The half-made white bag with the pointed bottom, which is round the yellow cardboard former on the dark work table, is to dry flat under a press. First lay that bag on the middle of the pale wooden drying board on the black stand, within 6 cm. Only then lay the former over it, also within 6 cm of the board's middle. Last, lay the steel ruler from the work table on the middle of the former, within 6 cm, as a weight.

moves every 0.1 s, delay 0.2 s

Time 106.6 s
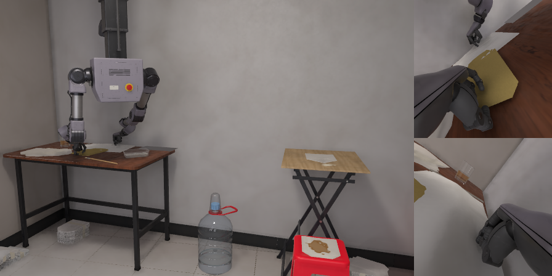C510 R312628934473595516419469549000t521544580i520539620m505544574r489540566l473538560e377559848 L272629845504599510473510404020t515478609i523429609m505456574r489460566l473463559e306579751

L501501500496500501500
L500501500496500501500
L501502500496500501500
L501502500497500501500
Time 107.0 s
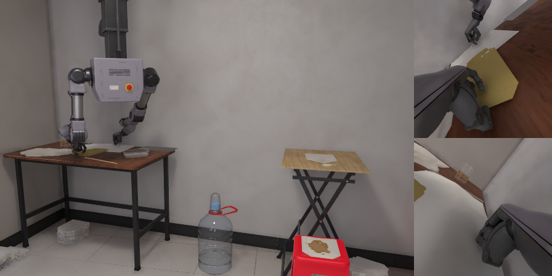C510 R312628934473595516419469549000t521544580i520539620m505544574r489540566l473538560e377559848 L272630845502600505473505404020t515478609i523429609m505456574r489460566l473463559e308579753

L501501500
L500500499499500500500
hold
hold
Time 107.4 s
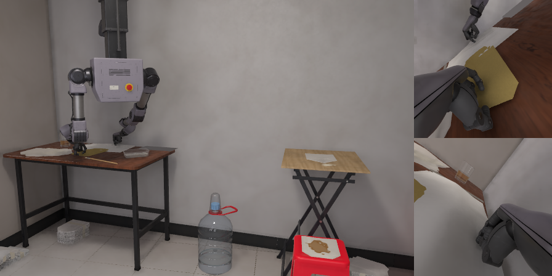C510 R312628934473595516419469549000t521544580i520539620m505544574r489540566l473538560e377559848 L272630845501600502473502404020t515478609i523429609m505456574r489460566l473463559e308579755

Ri500499500
L501500500
L502499502
L503498504
Ri500501500 L503498506
L503500506
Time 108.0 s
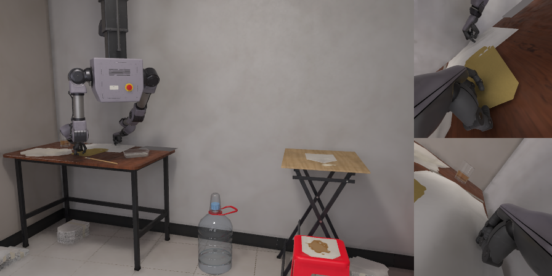C510 R312627934473595516419469549000t521544580i520538621m505544574r489540566l473538560e377559848 L273630845502600502473502404020t515478609i523429609m505456574r489460566l473463559e309579756

L503503504
Ri500501501 L503505503
L502506501
L500506500
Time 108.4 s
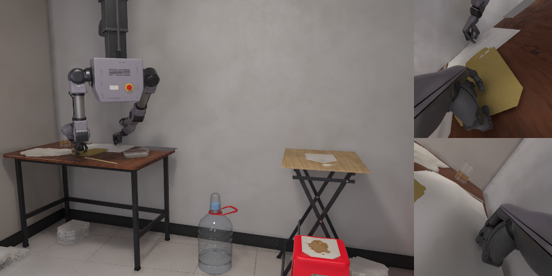C510 R312628934473595516419469549000t521544580i520539620m505544574r489540566l473538560e377559848 L274630848502600502473502404020t515478609i523429609m505456574r489460566l473463559e310579759

L500505499
R501504498i500502501
Li500500501
R501505497i500503501
